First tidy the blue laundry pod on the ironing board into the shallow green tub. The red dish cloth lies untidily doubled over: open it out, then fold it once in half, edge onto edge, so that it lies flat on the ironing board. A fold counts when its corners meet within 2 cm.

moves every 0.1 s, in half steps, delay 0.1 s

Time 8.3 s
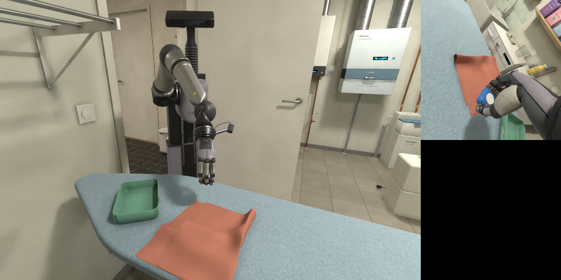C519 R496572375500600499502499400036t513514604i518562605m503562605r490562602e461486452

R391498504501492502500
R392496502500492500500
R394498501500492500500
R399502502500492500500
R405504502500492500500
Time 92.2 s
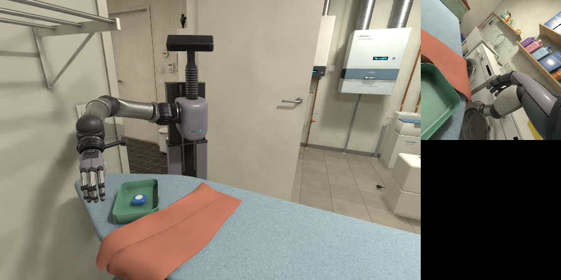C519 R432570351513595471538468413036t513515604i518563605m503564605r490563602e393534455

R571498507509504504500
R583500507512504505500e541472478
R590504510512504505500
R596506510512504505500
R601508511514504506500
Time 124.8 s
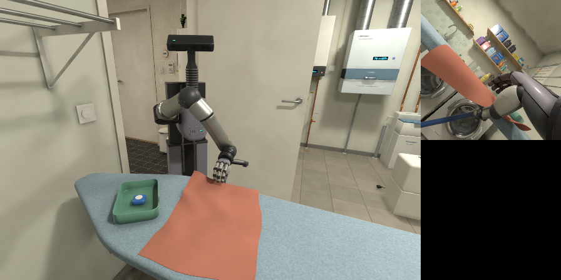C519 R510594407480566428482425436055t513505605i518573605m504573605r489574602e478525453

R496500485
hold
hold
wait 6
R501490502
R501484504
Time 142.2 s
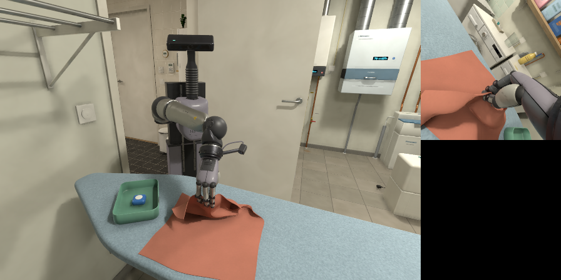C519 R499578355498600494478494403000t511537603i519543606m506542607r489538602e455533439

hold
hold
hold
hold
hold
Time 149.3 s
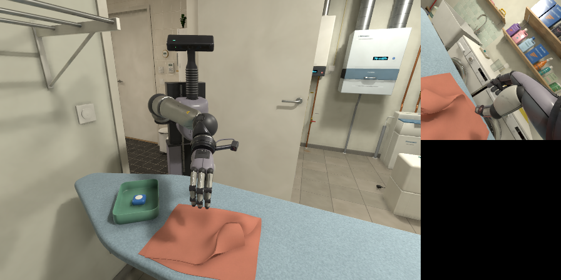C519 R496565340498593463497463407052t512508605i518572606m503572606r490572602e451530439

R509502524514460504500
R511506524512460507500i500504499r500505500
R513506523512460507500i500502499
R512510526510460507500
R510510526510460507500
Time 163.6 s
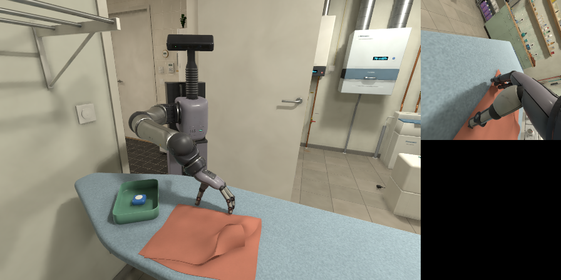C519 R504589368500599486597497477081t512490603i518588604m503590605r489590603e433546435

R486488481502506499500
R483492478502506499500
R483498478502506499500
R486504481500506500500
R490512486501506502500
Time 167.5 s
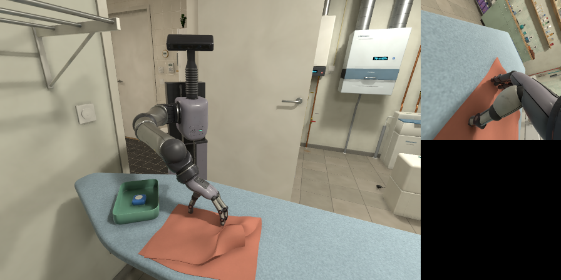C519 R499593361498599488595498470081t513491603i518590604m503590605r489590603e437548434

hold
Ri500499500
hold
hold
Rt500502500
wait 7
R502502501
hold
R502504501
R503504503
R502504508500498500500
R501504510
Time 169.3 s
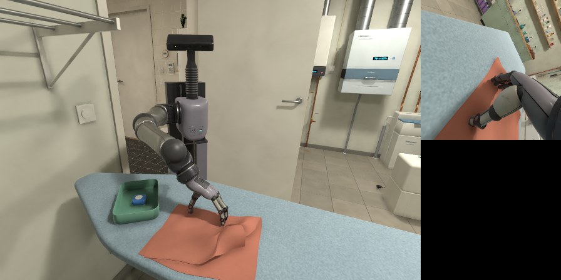C519 R499593361498599488595498470081t513492603i518589604m503590605r489590603e437548434

R501504512
R501504512500498500500m500500501
R502504514t503501500
R502504514500496500500t505501501
R502504516
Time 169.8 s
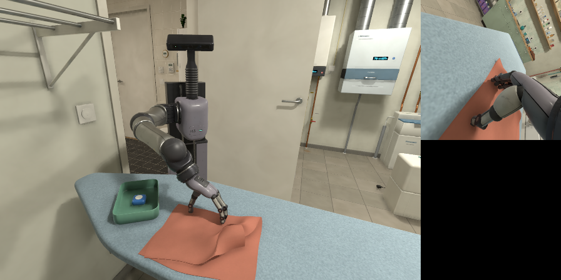C519 R499593363498599487596498471081t510494602i518589604m502591605r489590603e434548434

Rt506500501m502498501
hold
Rt507500500m502498500
hold
Rt506500500m502498500
Rt506500500
hold
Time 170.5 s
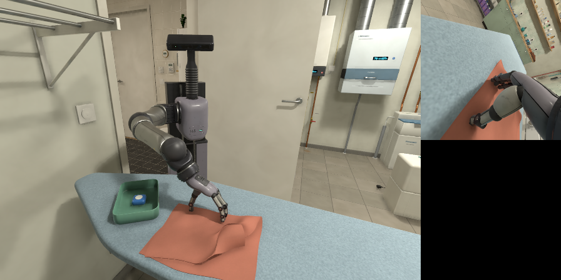C519 R499593364498599487596498473081t512493603i518589604m503590605r489590603e433547435

Rm501498500
hold
hold
hold
hold
Rm501498501
hold
hold
hold
hold
hold
hold
Rm500498500
hold
hold
hold
hold
hold
Rt504500500
hold
hold
hold
Rm501498501
hold
hold
hold
hold
Rt503500500
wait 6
Rm500498500
hold
hold
R501494504
R501484504t503501500
R497480497502502499500
R493482490501504498500t499498501m501500500
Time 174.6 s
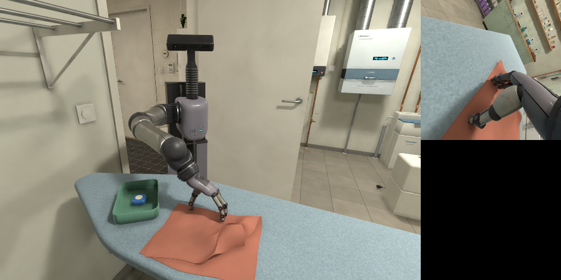C519 R499592364498599488596498473081t515493603i518589604m503588605r489590603e433547435

R488488481t497496501m500501500
R485494477502504499500
R488502481t498499500
R492508486m500501500
R496512495
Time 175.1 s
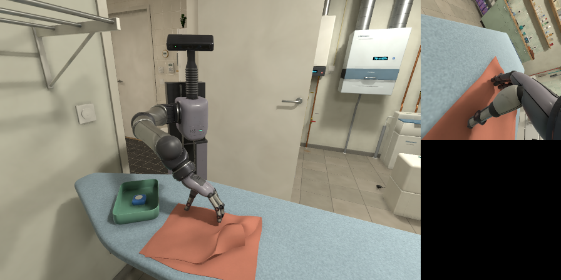C519 R496590361499599489596498471081t513489603i518589604m504589605r489590603e436547434

R499510498
R502508501
R502506501
hold
R501504504
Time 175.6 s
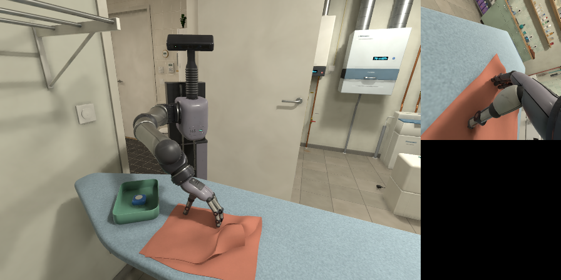C519 R496593359499599489595498470081t513489603i518589604m504589605r489590603e437548434

R504502515500496500500e484506501
R507502533500492500500
R510502549500488500500
R512502563500486500500
R511502568500484500500t504501501
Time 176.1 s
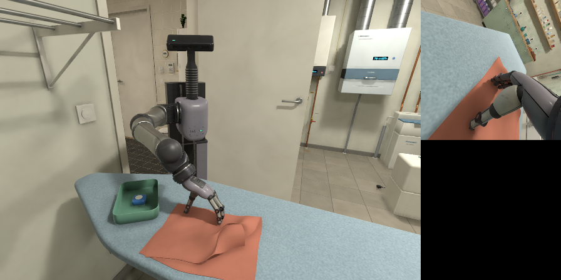C519 R496593362499599489596498473081t510489603i518589604m503590605r489590603e433548435

R510502572502484499500
R510502570502484499500t505501501
R509502568502484499500
R509502562502484499500t505502501
R507502554502486499500t506502501e474506505
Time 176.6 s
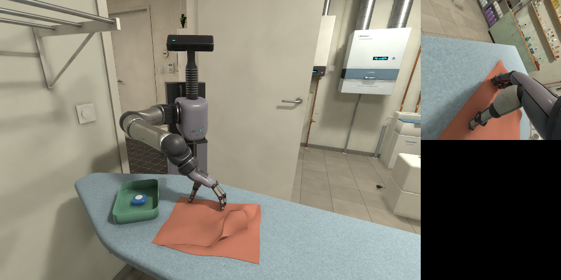C519 R499593376500599489599498484081t511489603i518589604m503590605r489590603e423546436

R505502538
Rm501499500
Rt505502501
hold
R501502504500500500500t506502501
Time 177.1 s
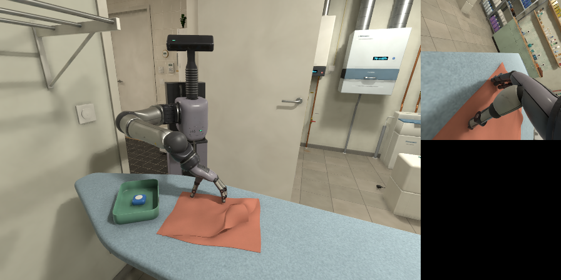C519 R499593383501599489600498490081t512489603i518589604m504589605r489590603e419547437

hold
R499504517500496500500m499500500
R496504538500492500500
R494504558500486500500t505502501
R493502571502484499500
R493502562502486499500
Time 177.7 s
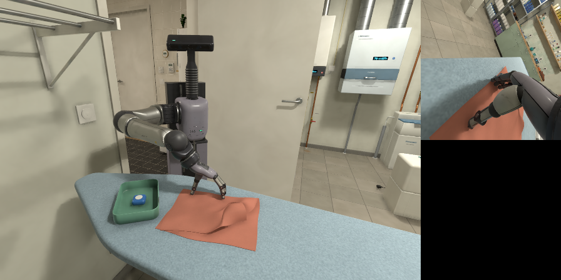C519 R499593389501599488600498496081t512490603i518589604m503589605r489590603e417546438

R498502542
hold
hold
hold
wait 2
R501486504499504498500
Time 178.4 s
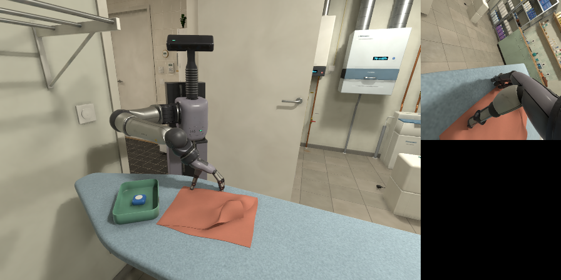C519 R498593395502599489600498501081t514490603i518589604m503589605r489590603e413546440

R502472501499508498500t503501500
R504460501499512498500
R508456500499516498500t497499499
R510460499501520498500t496498499e499486502
R512464499501524496500t497499500
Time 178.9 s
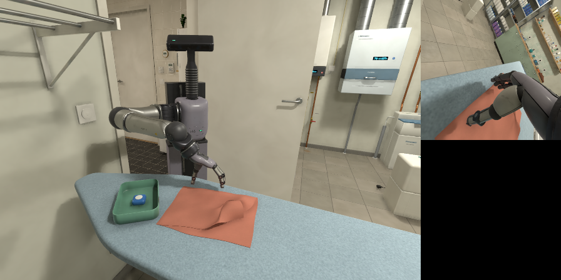C519 R499587395502599489600497494081t515491603i518589604m503589605r489590603e412543440

R513466496500528494500
R516466491500532492500
R519466488499536490500
R525468487499540488500
R527470486498542486500
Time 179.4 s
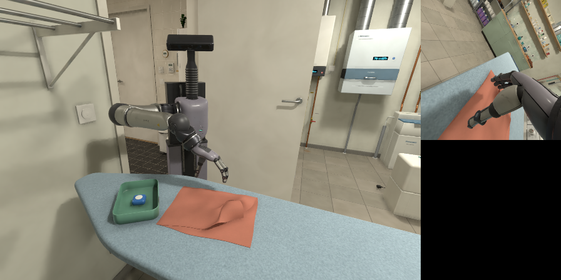C519 R502580393505599489596492472081t513490603i518589604m503589605r489590603e412539441

R529472485498544486500
R529476485498544486500e515480500
R529478485496544485500
R527484484494544485500
R525488487492542486500
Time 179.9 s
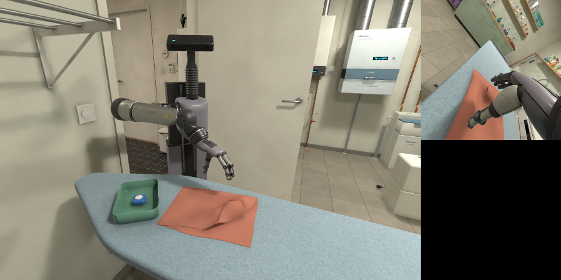C519 R507575388511598485581482444081t513490603i518589604m503589605r489590603e415535441

R526492488492540486500
R524496489490538488500
R522498490490538488500
R522498490488538489500
R519498488488536487500
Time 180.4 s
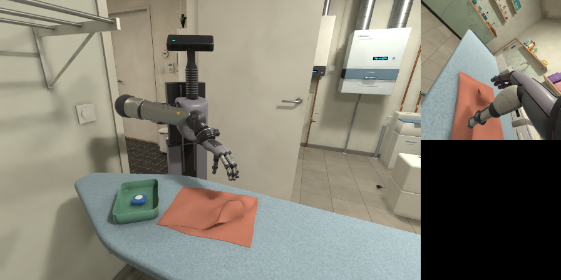C519 R512574385514596475560472425081t513490603i518589604m503589605r489590603e420531440

R519500488486536487500e532510489
R519500488486536487500e534512488
R519500488485536490500
R519500486483536490500
R519502486483536492500
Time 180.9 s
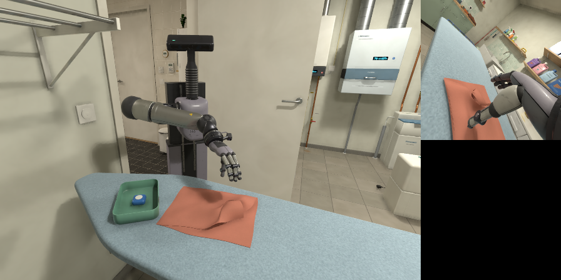C519 R515573381513592462536460416081t513490603i518589604m503589605r489590603e426532438

R519504486481534493500
R517504487481534493500
R518506489479534493500
R516504489480532495500
R513502494484524496500
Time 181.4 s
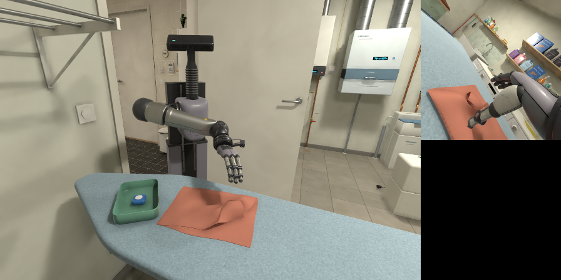C519 R518574378507585448512448416081t513490603i518589604m503589605r489590603e437534437

hold
hold
hold
hold
R509502493502508501500t500508501i500487501m500492500r500492500
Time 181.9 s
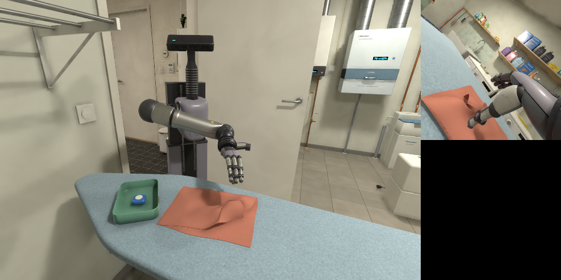C519 R518574377504582443505443418081t513490603i518589604m503589605r489590603e443535437

R516506483504518501500t500512501i500483501m500488500r500488500
R521508477504524501500t499513501i500486501m500488500r500490499
R521510477504526501500t499511500i500494500m500488500r500490499
R519512478504524499500t500510500i500495500m500489500r500489500
R517512480504522499500t500503500m500499500
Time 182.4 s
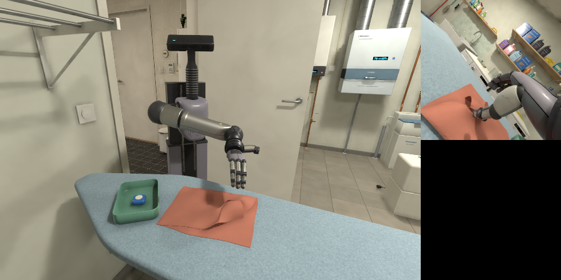C519 R521576373496584446494446416054t512506605i518571605m503573605r490575602e451537437

R513512482504520499500t501514499i500489499m500497499
R510512483504518499500t500501500i500499500m500499500e541526507
R507512481502514499500t501512498i500494499m500493499
R505516482502512499500t500496500i500504500m500498500
R503516482502510499500
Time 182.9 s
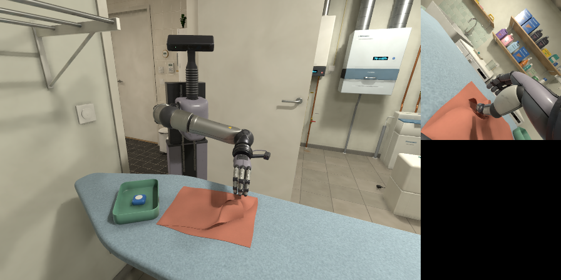C519 R523579369489585449482448416036t513517604i518564605m503567605r490568602e461541439

R504516484502510499500i500504501
R502516485500508500500
R500516485500508500500
R500518485
R498516486500504500500
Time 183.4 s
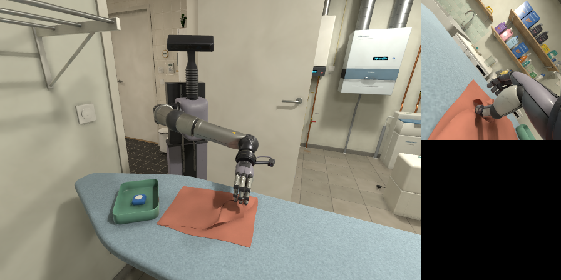C519 R523583365486586451476449417044t513511605i518568606m503567605r490568602e467545440

hold
R499504496
hold
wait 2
R501502502t500506500i500495500m500495501r500495500
R501504502
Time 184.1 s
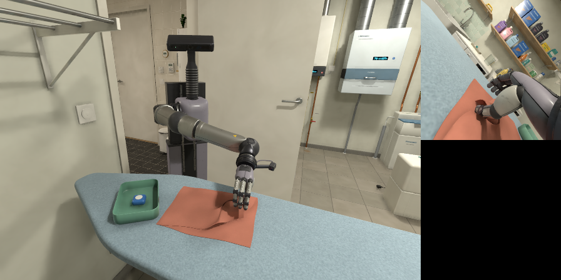C519 R523585363486586451476449417044t513511605i518568606m503567605r490568602e469547441

R499506502i500495500m500495500r500495500
R498506501t500504500i500495500m500495500r500495500
R498506499t500502500i500498500m500498500
R497504497t500512498i500493499m500496499
R494502495t500503499i500497499m500498499
